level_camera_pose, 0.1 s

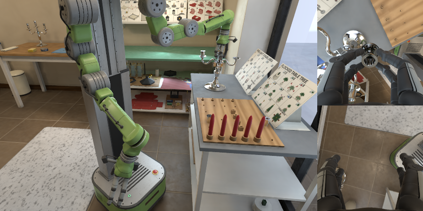R -179 667 512, -38 92 -13, -15 8 99, 126, tips 18 -74 147, 18 74 147, -18 74 147, -18 -74 147. L 434 363 1344, -1 100 4, -63 2 -78, 25, tips 19 20 147, 18 -20 147, -18 -20 146, -18 20 147. Base. Camera 1379, 0 49 87, 100 1 0
R455667378462592487485508599126t500500500i500500500m500500500r500500500 L608591586499600504437502422025t500500500i500500500m500500500r500500500 B500500500

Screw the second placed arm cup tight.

L609591586499600505482504402025m500499500
